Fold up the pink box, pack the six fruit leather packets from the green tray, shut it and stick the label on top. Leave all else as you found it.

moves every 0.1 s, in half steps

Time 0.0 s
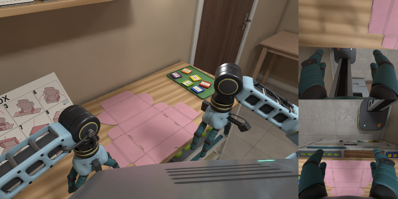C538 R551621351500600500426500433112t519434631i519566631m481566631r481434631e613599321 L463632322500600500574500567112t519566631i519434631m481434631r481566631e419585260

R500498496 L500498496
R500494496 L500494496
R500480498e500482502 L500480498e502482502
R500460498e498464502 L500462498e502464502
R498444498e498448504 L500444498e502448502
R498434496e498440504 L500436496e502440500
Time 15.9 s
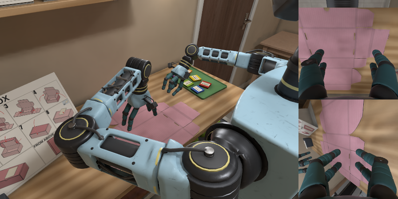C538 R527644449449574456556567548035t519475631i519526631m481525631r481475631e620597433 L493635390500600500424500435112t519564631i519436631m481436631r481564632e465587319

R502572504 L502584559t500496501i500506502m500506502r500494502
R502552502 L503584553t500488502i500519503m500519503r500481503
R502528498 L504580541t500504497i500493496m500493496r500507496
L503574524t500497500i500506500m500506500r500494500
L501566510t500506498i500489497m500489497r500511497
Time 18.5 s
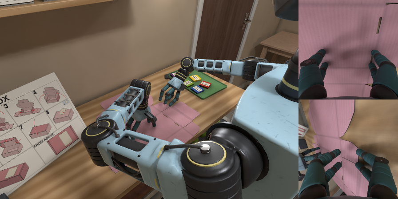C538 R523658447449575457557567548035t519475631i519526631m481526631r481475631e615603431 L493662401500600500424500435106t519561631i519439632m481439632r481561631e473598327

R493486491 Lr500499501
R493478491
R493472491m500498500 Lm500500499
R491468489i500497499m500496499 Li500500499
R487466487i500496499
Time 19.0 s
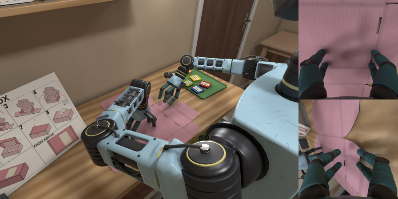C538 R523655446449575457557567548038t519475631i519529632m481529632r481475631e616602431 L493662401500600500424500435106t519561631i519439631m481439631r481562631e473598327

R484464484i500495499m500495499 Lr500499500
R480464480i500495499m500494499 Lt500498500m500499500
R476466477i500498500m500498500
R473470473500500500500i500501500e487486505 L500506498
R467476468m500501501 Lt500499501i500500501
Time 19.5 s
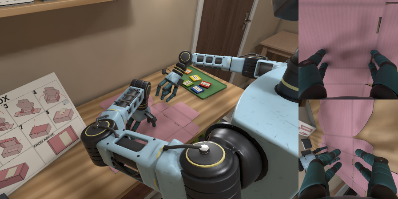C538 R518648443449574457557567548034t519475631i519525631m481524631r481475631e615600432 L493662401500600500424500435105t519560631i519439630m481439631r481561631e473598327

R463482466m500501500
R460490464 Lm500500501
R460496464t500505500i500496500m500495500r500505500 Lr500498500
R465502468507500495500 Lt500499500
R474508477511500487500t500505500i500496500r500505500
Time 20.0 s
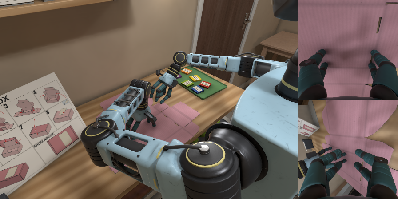C538 R511646436450575457557566549029t519478631i519523631m481522631r481478631e610599432 L493662401500600500424500435105t519561631i519439631m481439631r481561631e473598327

R493512493514500483500t500504500i500496500m500496500r500504500
R511516509514500483500t500505500i500496500m500495500r500505500
R522518520508496483500t500503500i500496501 Lt500500501r500499501
R524522525502492480500i500500501m500499500r500501500
R519526526496488477500t500504498i500495498m500494498r500506498
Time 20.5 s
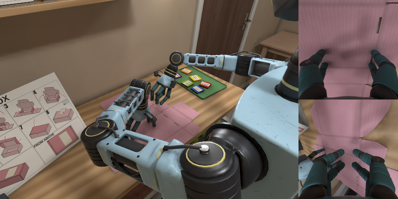C538 R512650437460583462563555554019t519484631i519518631m481517631r481483631e606597432 L493662401500600500424500435106t519561631i519439631m481439632r481561631e473598327

R515528526493488475500t500501500i500498500m500499500r500501500 Lm500500499
R514528524491486475500i500498500 Lt500498501i500504501m500503501r500495502
R512524521490486477500t500498501m500502501r500498501 Lt500494501i500509502m500509502r500489502
R509516513494490483500 Lt500492502i500513503m500512503r500486503
hold
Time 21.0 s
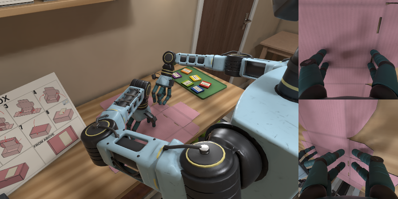C538 R515655442478586453566548557016t519484631i519516631m481516631r481485631e593596429 L493662401500600500424500435101t519559632i519441632m481441632r481558632e473598328

Lt500495501i500509502m500509502r500491502
Lt500498500i500505501m500505501r500495501
Li500502500m500502500r500498500
Lt500500499i500501500m500501500r500499500
R506486503501504508500t500491500i500510500m500510500r500490500 Lt500501500i500499500m500499500r500501500
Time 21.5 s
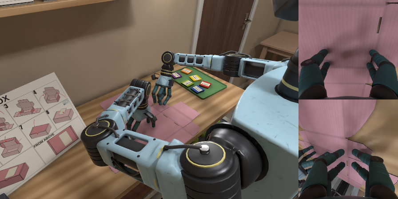C538 R515656442480586453567547557016t519484631i519516631m481516631r481484631e591596429 L493662401500600500424500435098t519557632i519443632m481444632r481556632e473598327

R521464508500510522500 Lt500502500i500498500m500498500r500502500
R535444516498516536500t500493500
R544436519497518544500i500503500 Lm500498499
R544450521496516542500 Li500498499r500502499
R540482520497512530500 Lt500501499
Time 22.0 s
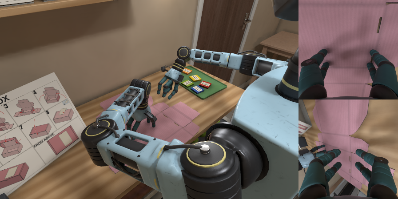C538 R521646446457579456560561551034t519475631i519525631m481526631r481475631e612597433 L493662401500600500424500435100t519559632i519443632m481442632r481557632e473598327

R532514519498508518500e546508499 Lr500502499
R524540517 Lm500498500
R517552512 Lt500501500r500502500
R508552505
R500548498
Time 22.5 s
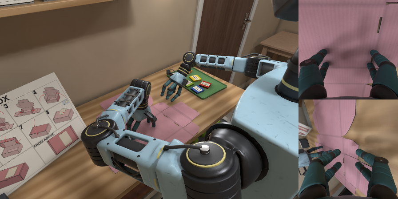C538 R526653449449575457557567549034t519475631i519525631m481526631r481474631e618600432 L493662401500600500424500435101t519559631i519442632m481442632r481558632e473598327

R493542491500500500500
R489532489
R485518486
R485508486
R485502486
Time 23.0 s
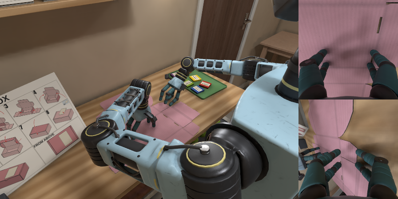C538 R524659447449574457556567549034t519475631i519525631m481525631r481474631e615603431 L493662401500600500424500435101t519559631i519442632m481442632r481558632e473598327

R487500487
hold
hold
hold
R493498493
R493490491m500499500
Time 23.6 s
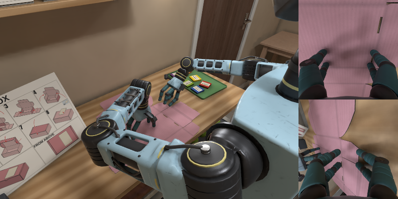C538 R523658447450575457557566549036t519475631i519527631m481527631r481474631e615602431 L493662401500600500424500435101t519560631i519442632m481442632r481558632e473598327

R493482491
R493476491m500498500
R491470491i500496500m500496500
R489468489m500495500
R486466484i500495499m500494500
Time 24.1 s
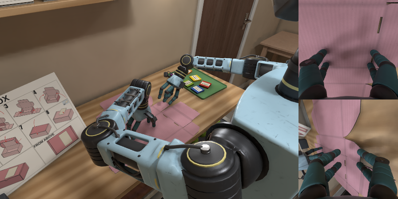C538 R522654446450575457557566549038t519475631i519529632m481529632r481474631e615601432 L493662401500600500424500435102t519560631i519442632m481442632r481559632e473598327

R480464480i500494499m500493499
R478466480i500498500m500498500
R474468477i500501500m500501500
R471472473
R465478468
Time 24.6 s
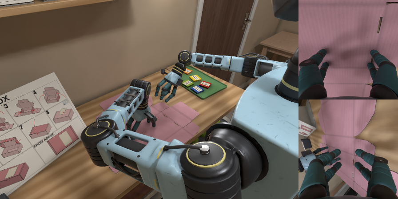C538 R517647442449575457557567549034t519475631i519525631m481524631r481474631e614599432 L493662401500600500424500435102t519560631i519441631m481441632r481559632e473598327

R462488464
R460494464e472496499
R462500464502500496500t500506500i500495500m500494500r500505500
R467504470509500491500
R482510484514500485500t500506500i500495500m500494500r500505500
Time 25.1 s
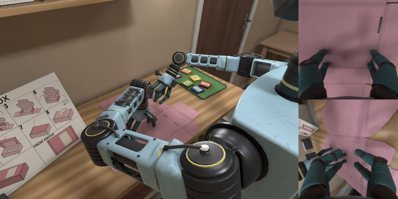C538 R510646435451576458558565550027t519479631i519522631m481521631r481478631e608599432 L493662401500600500424500435102t519560631i519441631m481441632r481559632e473598327

R504514502514500485500t500502499i500498499m500498499r500502499
R518518516510498483500t500508497i500489496m500488496r500512496
R524520523504494482500t500503500i500496500m500497500r500504500
R520524524498490478500t500505499i500491498m500491498r500509498
R516526524495488475500t500498502i500501502m500503502r500499502
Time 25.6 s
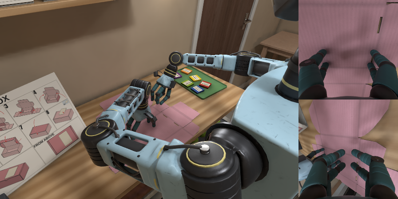C538 R512650437460583461563555554014t519485630i519515630m481514630r481485630e604597432 L493662401500600500424500435102t519560631i519441631m481441632r481559632e473598327

R514528524493486475500t500498501m500503501
R512528523493486475500
R510522517492488479500
R507512509r500499500
hold
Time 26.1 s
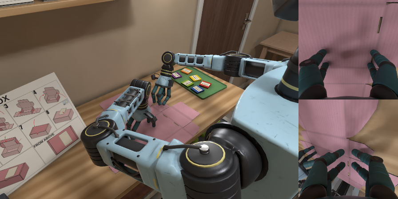C538 R515655442479586453567548557016t519484631i519516631m481516631r481485631e592596429 L493662401500600500424500435102t519560631i519441631m481441632r481559632e473598327

hold
hold
hold
R514476505501506514500t500491500i500510500m500510500r500490500
R529452513499512530500
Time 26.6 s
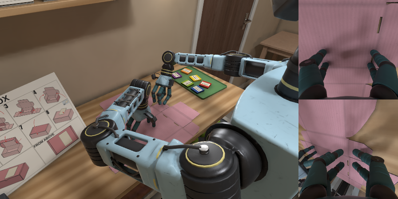C538 R516654443476585454566549557025t519479631i519520631m481520631r481480631e593596430 L493662401500600500424500435102t519560631i519441631m481441632r481559632e473598327

R542438521498518542500t500493500
R546440521497518546500
R542464523496516536500
R538496522497510524500
R530528519
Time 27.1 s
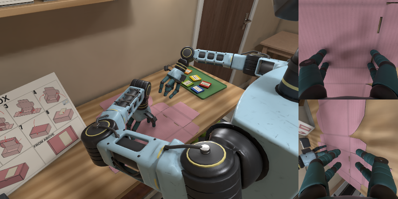C538 R523646447452576457558565550035t519475631i519525631m481526631r481474631e616598433 L493662401500600500424500435102t519560631i519441631m481441632r481559632e473598327

R522548516497502506500e511514495
R511554507
R504550500
R495544493
R491538489
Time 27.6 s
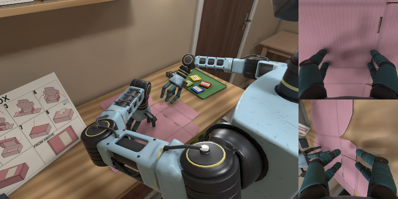C538 R525656449449574456556567548035t519475631i519526631m481526631r481474631e616601432 L493662401500600500424500435102t519560631i519441631m481441632r481559632e473598327

R487524489
R485512486502500500500
R485504486
R486502484
hold
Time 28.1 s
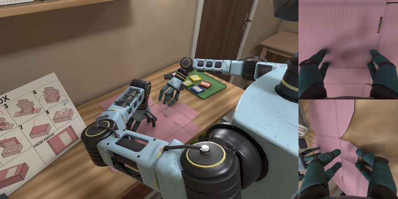C538 R523659447449575457556567549035t519475631i519526631m481526631r481474631e615602431 L493662401500600500424500435102t519560631i519441631m481441632r481559632e473598327

R493500491
hold
Rm500499501
R495494493
R493486491
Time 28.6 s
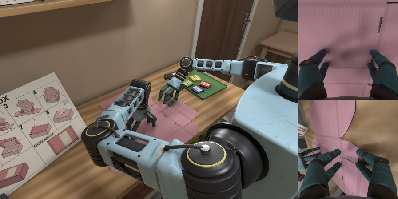C538 R523658446450575457557566549036t519475631i519527631m481527631r481474631e614602431 L493662401500600500424500435103t519560631i519441631m481441632r481559631e473598327

R493478491i500498500
R493472491m500497500
R489468489m500495500
R487466487i500495500m500494499
R482464482
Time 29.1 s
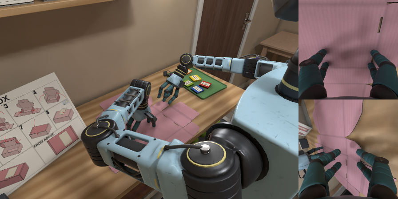C538 R521652445450575457557566549035t519475631i519526631m481531632r481474631e615601432 L493662401500600500424500435103t519560631i519441631m481441632r481560631e473598327

R478466480i500497500m500492499
R472466475i500500499m500490498
R471470473i500501500m500497499
R467476470m500501500
R463484466i500501500
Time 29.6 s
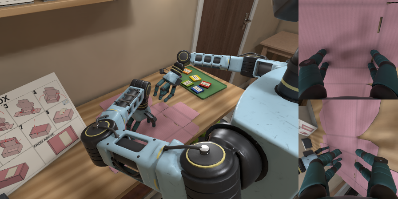C538 R515647440450575456556567549034t519475631i519525631m481524631r481474631e613599432 L493662401500600500424500435103t519560631i519441631m481440632r481559631e473598327

R460490464m500502500
R460496464t500505500i500495500m500495500r500505500e470496499
R465502468505500492500m500495500
R474506475511500487500t500505500i500495500m500495500r500505500
R493512491514500485500t500501500i500498500m500499500r500502500
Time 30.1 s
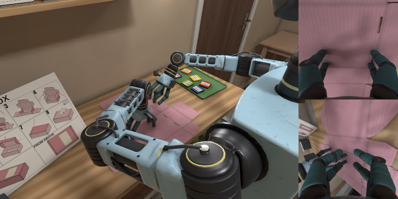C538 R509647434453578459559562551024t519480631i519520631m481520631r481479631e607598432 L493662401500600500424500435103t519560631i519441631m481440632r481559631e473598327

R511516509514500485500t500506498i500491497m500491497r500509497
R522520520508496483500t500504500i500496500m500496500r500505500
R524522525502492480500t500507498i500489497m500489497r500511497
R517524526496488477500t500500501i500500501m500501501r500500501
R516528524493488475500t500506498i500491497m500492497r500508497
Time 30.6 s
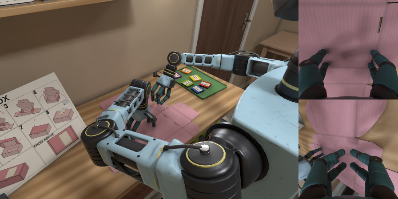C538 R512651439466585459564553556011t519485630i519512630m481513630r481487630e603597432 L493662401500600500424500435103t519560631i519441631m481440632r481559631e473598327

R512528523491486473500t500498501i500504502m500504502r500496502
R512526521493486475500
R509516513496490481500i500506502r500495502
R505508507
hold
